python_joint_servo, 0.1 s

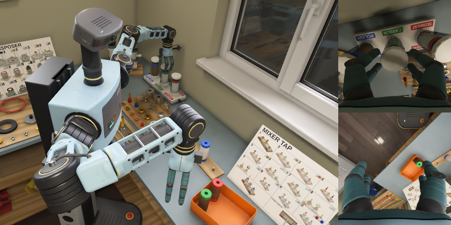R joints 147 59 -123 110 -59 99 135, 401 -265 402, 0 0 -100, 0 100 0, 112, tips 19 -66 131, 19 66 131, -19 66 131, -19 -66 131. L joints 70 105 -89 54 105 -78 71, 191 762 176, 0 -1 -100, 56 -83 0, 60, tips 18 38 131, 19 -38 131, -19 -38 131, -19 38 131. Torso joints 718. Base. Camera 412 -782 1061, -9 77 -63, 98 17 8
right.servo_j([2.567, 1.035, -2.143, 1.916, -1.029, 1.720, 2.351])
right.gripper.move(0.112)
right.move_thumb(0.019, -0.066, 0.131)
right.move_index(0.019, 0.066, 0.131)
right.move_middle(-0.019, 0.066, 0.131)
right.move_ring(-0.019, -0.066, 0.131)
left.servo_j([1.222, 1.832, -1.555, 0.940, 1.840, -1.369, 1.244])
left.gripper.move(0.060)
left.move_thumb(0.018, 0.038, 0.131)
left.move_index(0.019, -0.038, 0.131)
left.move_middle(-0.019, -0.038, 0.131)
left.move_ring(-0.019, 0.038, 0.131)
torso.move(0.718)
base.move(0.000, 0.000, 0.000)

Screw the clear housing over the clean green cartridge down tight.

left.servo_j([1.189, 1.832, -1.539, 0.939, 1.859, -1.361, 1.791])
left.move_thumb(0.018, 0.039, 0.131)
left.move_ring(-0.019, 0.039, 0.131)
